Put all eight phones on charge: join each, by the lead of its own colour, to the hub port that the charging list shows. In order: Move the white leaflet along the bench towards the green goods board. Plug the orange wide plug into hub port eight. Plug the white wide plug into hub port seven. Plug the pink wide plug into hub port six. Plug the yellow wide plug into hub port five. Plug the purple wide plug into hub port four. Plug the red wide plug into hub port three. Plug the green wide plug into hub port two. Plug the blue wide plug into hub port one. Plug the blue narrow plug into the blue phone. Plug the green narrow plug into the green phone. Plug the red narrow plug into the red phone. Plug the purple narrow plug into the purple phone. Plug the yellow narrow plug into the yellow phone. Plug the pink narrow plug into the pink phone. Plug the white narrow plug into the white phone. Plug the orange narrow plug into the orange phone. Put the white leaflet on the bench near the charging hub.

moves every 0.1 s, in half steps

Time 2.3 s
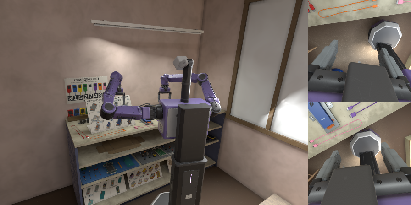C518 R531633667500600500597500522094e608572634 L433622598500600500597500523094e432609525

hold
R500494500 L500494500
R500480500e500482500 L500480500e500482500
R500462500e500464500 L500462500e500462500
R500446500e500448500 L500446500e500448500
R502440499e500444500 L502440499e500442500
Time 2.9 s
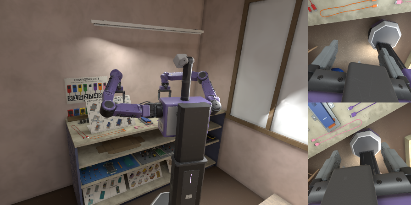C518 R531628667500600500597500522094e608567634 L433617598500600500597500523094e432603525

R502444499e500444500 L502442499e500444500
R500456500e501450502 L501456502e499454498
L500476500
hold
L500500500
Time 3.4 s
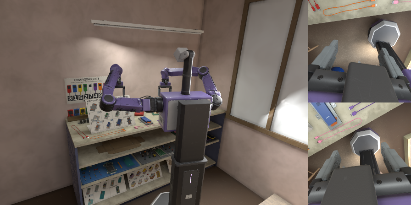C518 R531620667500600500597500522094e608558634 L433608598500600500597500523094e432595525

hold
hold
hold
B500500501
B501500505
B502500512
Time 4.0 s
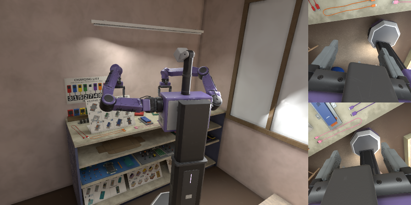C518 R531620667500600500597500523094e608558635 L433609598500600500597500523094e432595525

B503500519
R500500500 B504500525
L499500498 B506500530
B507500537
R498500501 B508500543
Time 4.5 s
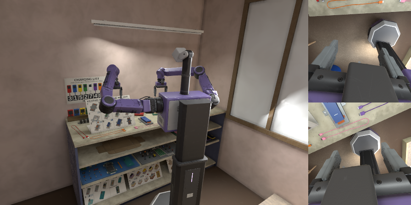C518 R519620666500600500595500532094e599558641 L428608588500600500595500532094e435595515

L499500498 B509500548
B510500553
R499500498 B510501559
B511501564
B512501568
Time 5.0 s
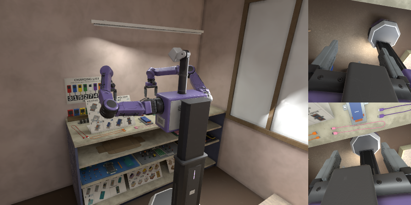C518 R496620660500600500587500549094e579558651 L422609565500600500587500549094e442595495

B513501571
B514501576
R499498498 L502500499 B515501579
B515501582
B515501585
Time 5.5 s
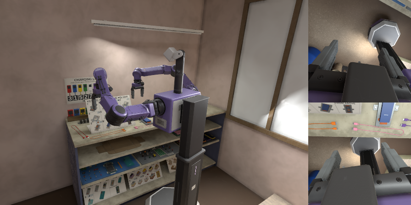C518 R469620647500600500573500569094e549558658 L420609537500600500573500569094e458595472

B516501587
B516501589
B517501591
B517502593
B517502593
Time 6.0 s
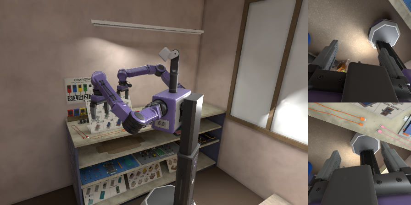C518 R441620621500600500548500588094e513558655 L427609501500600500548500588094e484595451

B516502592
B516502591
L502498499 B516502590
B517502589
B516502587
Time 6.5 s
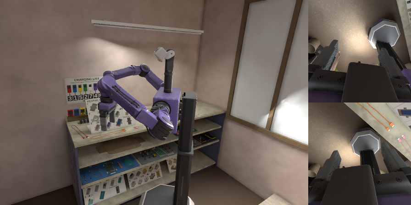C518 R420620582500600500515500599094e478558642 L449608465500600500514500599094e517595439

B516502585
B515502582
B514501579
R501500502 B513501576
B513501573
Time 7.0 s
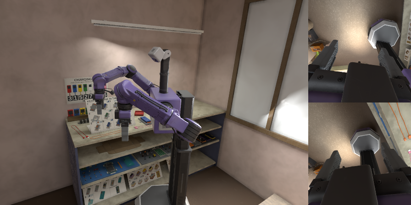C518 R414620550500600500488500599094e453558621 L472609445500600500488500599094e548595437

B513501570
L498500501 B512501565
B511501560
B509501554
B508501549
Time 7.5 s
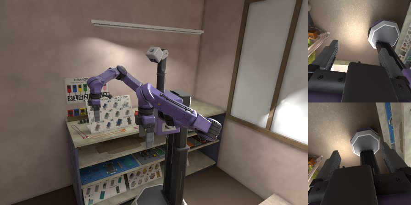C518 R416620519500600500464500593094e437558600 L498609431500600500464500593094e571595442

B508501544
R500500503 B507501538
L498500501 B506501532
R497500502 B504501526
B503501520
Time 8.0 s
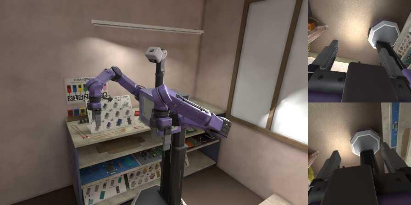C518 R420620503500600500452500588094e431558586 L513609427500600500452500588094e584595447

L498498501 B502501513
R500498503 B502501508
L496500501
hold
hold
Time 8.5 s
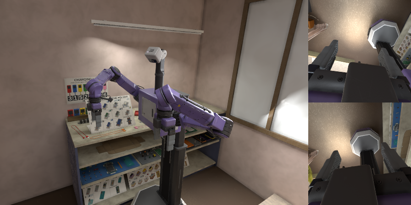C518 R421620500500600500450500587094e429558584 L516608427500600500450500586094e586595448

R501500502
hold
hold
L500500500
hold
hold
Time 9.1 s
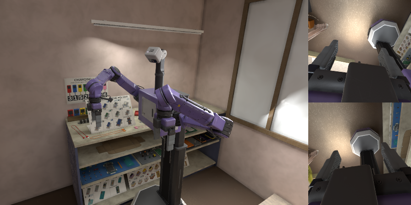C518 R421620501500600500450500587094e429558584 L516609427500600500450500587094e586595448

R500498510502506499500 B500500500
R497498522503516498500
R493496548507532492500
R490496570512548489500
R487494592516562485500
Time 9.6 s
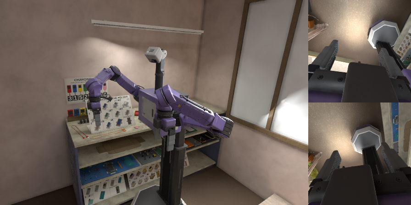C518 R420619505503600502461499592094e428557589 L516609427500600500450500587094e586595448

R487492605521572484500
R487492612524576485500
R487492615528578487476e500484573
R487492615530578490500
R485490616533578490500
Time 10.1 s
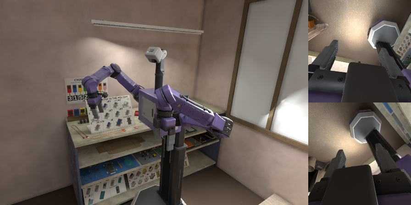C518 R417618531519597514519483597070e427554604 L516609427500600500450500587094e586595448

R485490616535578493500
R485490616538576494500
R484490615542574496500
R486490614543572497500e522486546
R486488614546572501500e526484541
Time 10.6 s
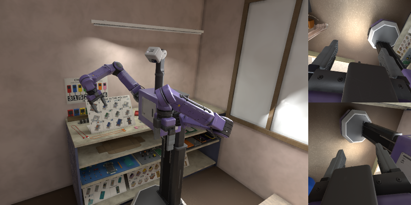C518 R414616556534591524565459563070e429552618 L516608427500600500450500587094e586595448

R487488615547570502500e527482539
R485488616550568503500e527484532
R484488615552566503500
R484490615555566506500
R483488613556564508500
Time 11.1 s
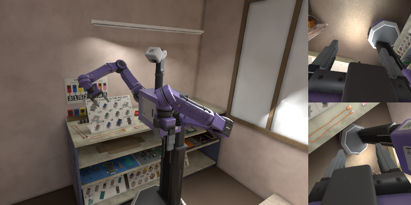C518 R411614581548581534585447505070e435549626 L516608427500600500450500587094e586595448

R484488615558560511500
R484486615561558511500
R484486615562556513500
R483486613565554513500e525474456
R483486613565552513500e524472429
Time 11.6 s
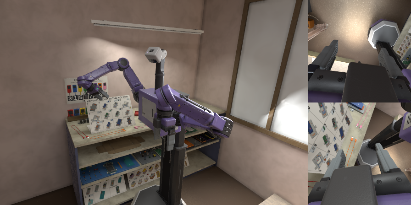C518 R407611606560568543578465447070e441545624 L516608427500600500450500587094e586595448

R483486613568550516500e518476404
R483486613569546518500e506488395
R483486613570544520500e490506394
R481484614572540518500e476520413
R481484614573538520500e465528444
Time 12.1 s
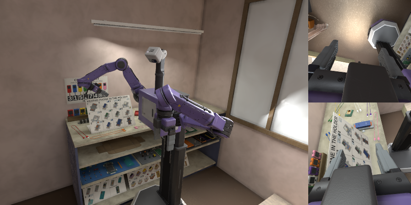C518 R404609628569553549556504417070e441543604 L516609427500600500450500587094e586595448

R480484616574534522500
R481484614575532523500
R483486606574532524500
R486488594569532528500
R490488573563534533500
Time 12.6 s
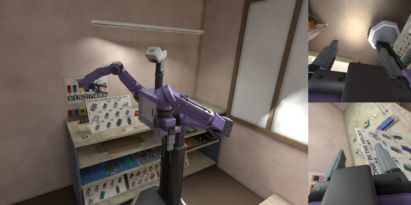C518 R400606653577536553524561425070e431550603 L516608427500600500450500587094e586595448

R495484556555536539500
R499474538548540544500
R502466526542544546500
R503462518541548547500
R504468515539552545500
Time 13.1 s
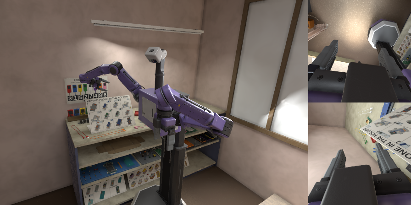C518 R400600662580543542480585452070e430551608 L516608427500600500450500587094e586595448

R501482514540554543500
R501498514539556538500e497502522
R502508516538558537500e495504526
R502516516538560534500
R501522514539562531500
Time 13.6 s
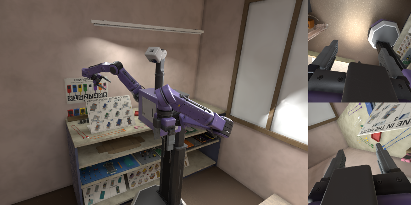C518 R400599665579557523442581495070e430551614 L516609427500600500450500587094e586595448

R501532514538562527500
R501546514537564525500
R502562516535566523500
R501568514534568519500
R501566514532566516500e493516538
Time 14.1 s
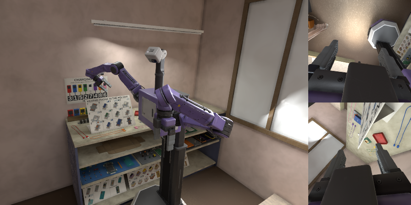C518 R401608668574567505437566541070e429553623 L516609427500600500450500587094e586595448

R498550511527558512500
R499536508522546509500
R501524502514530505500
R505522496508516504500
R507518492504508502500
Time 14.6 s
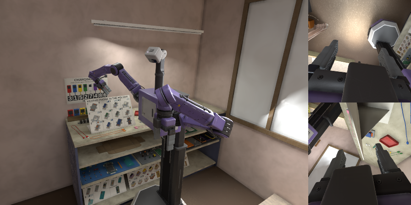C518 R401618670568573490454552572070e428555627 L516608427500600500450500587094e586595448

R504516492
R504510495500500500500
hold
hold
hold
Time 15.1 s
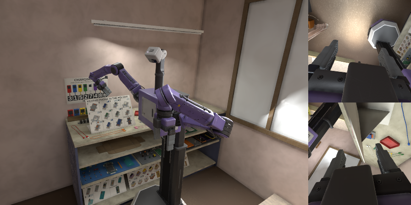C518 R402621669567573490455551573070e429555627 L516608427500600500450500587094e586595448

R504518489
R510536477
R515552471
R517554472
R515550474
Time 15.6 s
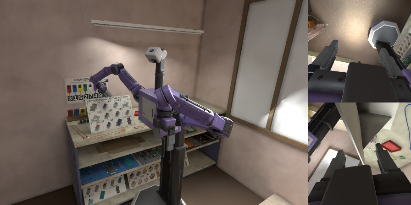C518 R404629664567573490455551573070e429554626 L516609427500600500450500587094e586595448

R515546476
R511536482
R508524487
R504512492
hold
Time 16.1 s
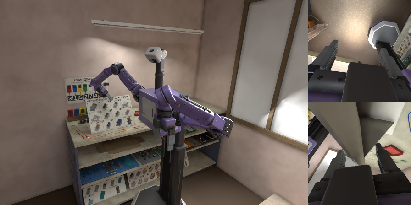C518 R406636661567573490455551573070e429554625 L516609427500600500450500587094e586595448

hold
R500500500500500500460
R498500501500500500460
R498500501500500500460
R500500500500500500466
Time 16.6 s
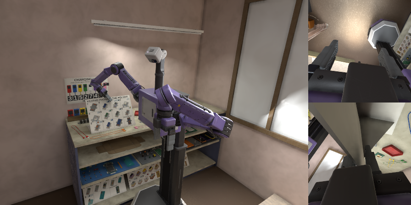C518 R406636661567573490455551573012e429554625 L516608427500600500450500587094e586595448

hold
hold
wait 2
R500494503
R501484502
R500468500
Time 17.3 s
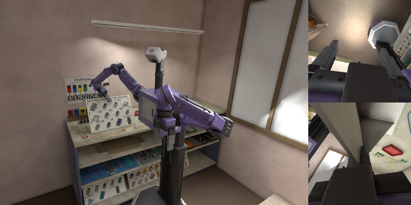C518 R406635661567573490455551574007e430553625 L516608427500600500450500587094e586595448

R502454499
R503444500
R509442506e516482488
R522450513e520482490
R535460523e524480495
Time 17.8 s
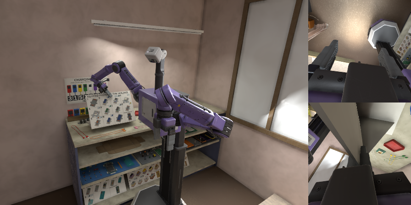C518 R407625662567573490455551573007e433550623 L516609427500600500450500587094e586595448

R553474533e525480496
R565482543e517484490
R577492549e518486491
R584496554e513490490
R588498556e510492493
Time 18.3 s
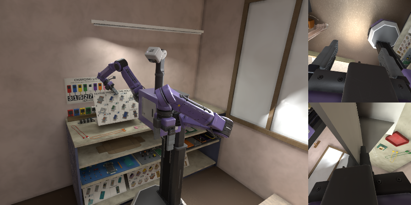C518 R420621670567574490455551574007e438546622 L516608427500600500450500587094e586595448

R589498558e510492500
R589498558e509494506
R588498556e502500506
R589498558e503500510
R588498556e507500520
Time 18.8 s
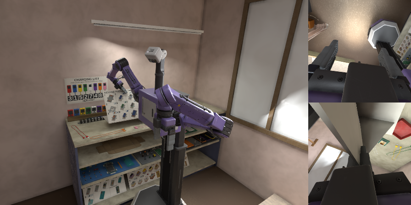C518 R439621683567574490455551573007e440545622 L516608427500600500450500587094e586595448

R589498558e508500524
R589498558e497508522
R589498558e498508527
R586498558e505506534
R584498554e506508538
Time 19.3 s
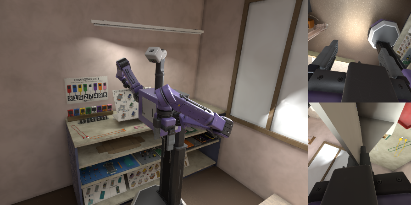C518 R460621696567574490455551574007e441545628 L516608427500600500450500587094e586595448

R579498551e495514534
R563498540e489516526
R543498527
R522498516
hold
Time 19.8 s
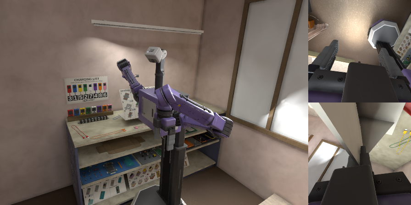C518 R473621705567574490455551574007e441547633 L516608427500600500450500587094e586595448

hold
hold
hold
B497500500
R499498498497500500500 B492500500
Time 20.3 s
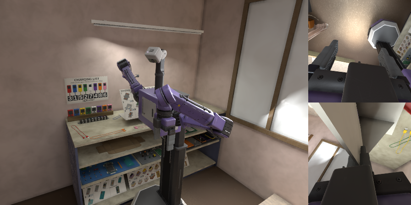C518 R473621705567573490455551574007e441547633 L516609427500600500450500587094e586595448

B485500500
B478500500
B471500501
B465500501
B460500501
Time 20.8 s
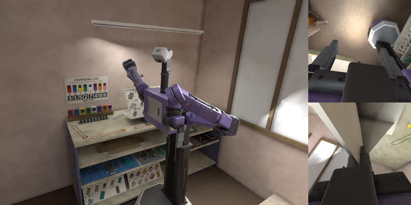C518 R485621712567573490455551573007e451547640 L528609434500600500450500587094e596595454

B455500501
R503498500 B449500501
B444500501
B439500500
B435500500
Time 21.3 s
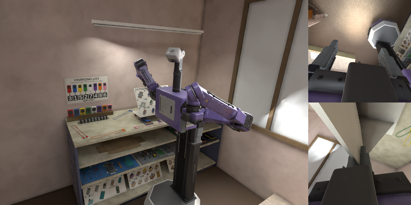C518 R509621726567573490455551573007e474547653 L552609448500600500450500586094e619595467

B432500500
B429500501
B426500501
B424500501
B422500500
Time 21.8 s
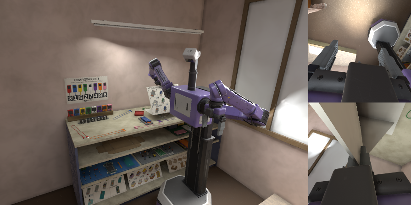C518 R541621744567573490455551573007e505547671 L584608467500600500450500586094e650595485

B421500500
B421500500
B421500501
B421500501
B423500500
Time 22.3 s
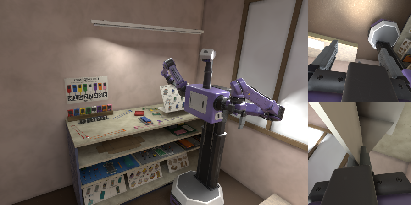C518 R575621764567573490455551573007e540547691 L619608487500600500449500586094e685595506

B425500500
B427500500
B429500501
B433500500
B437500500
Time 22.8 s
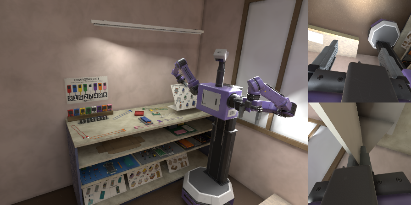C518 R603621781567573490455551573007e571547709 L647608503500600500449500586094e717595524

B441500500
B445500501
B450500501
B456500500
B462500500
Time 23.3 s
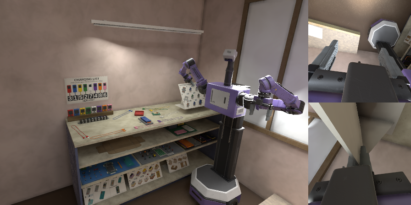C518 R629621796567574490455551573007e595547723 L673608518500600500449500586094e740595538

B468500500
B474500500
B480500500
B487500500
B494500500
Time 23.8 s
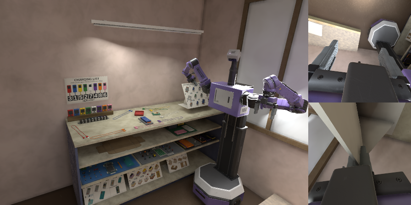C518 R638621801567574490455551573007e605547729 L682608524500600500449500586094e751595544

hold
hold
R496512495
R498528497
R500544497500502500500
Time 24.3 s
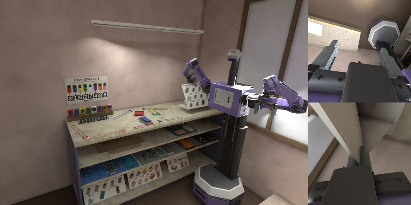C518 R637623801567573490455551573007e605548730 L682609523500600500449500586094e751595545

R499546498
R499544498
R498538497499500498500
R500532497
R502524499
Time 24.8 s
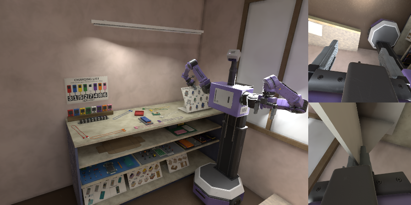C518 R637633800568573490456551574007e604550733 L682608523500600500449500586094e751595545

R502518499
R500514500
R499510498 L502500499
R499506498
R499502498
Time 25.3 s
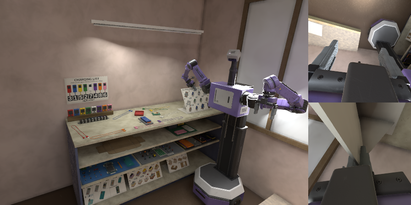C518 R637636800567573490455551574007e604551735 L682608523500600500449500586094e751595545

hold
hold
hold
R500502500500500500540
R500502500500500500540
R500502500500500500540
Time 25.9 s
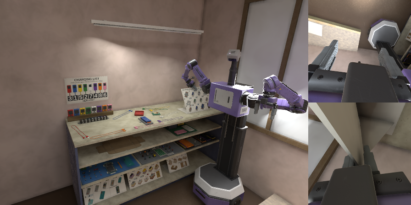C518 R637636800567574490455551574037e604551735 L682608523500600500449500586094e752595545

R500500500499500498513
hold
hold
R497494500 L498500501
R491486502
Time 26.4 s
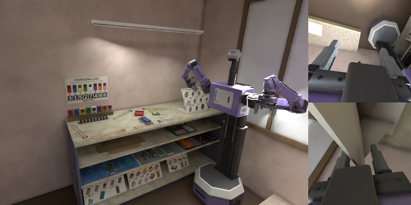C518 R637636800567573490456551573050e604551735 L682608523500600500449500586094e752595545

R480470503
R465452504
R454436505
R448428507
R452434506e490500483
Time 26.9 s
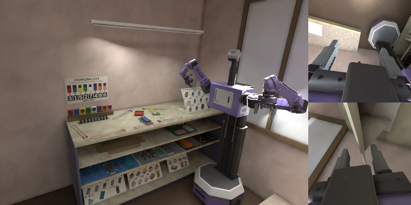C518 R629625801567573490455551573050e603550731 L682608523500600500449500586094e751595545

R464452505
R478472501500500500500
R491486502
R497496500 L502500499
hold
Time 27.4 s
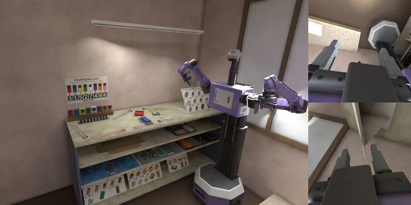C518 R624618802567573490455551574050e602550730 L682608523500600500449500586094e751595545

hold
hold
R492502493
R486504481503500500500
R470506460507498500500
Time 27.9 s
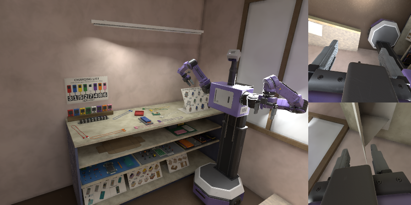C518 R623619800567573491455550574050e602550729 L682608523500600500449500586094e751595545

R457502440510498500500
R441490419512498499500
R432474406514498499500
R427460400514498499500e495492388
R425450398514496499492e499496386 L500500500
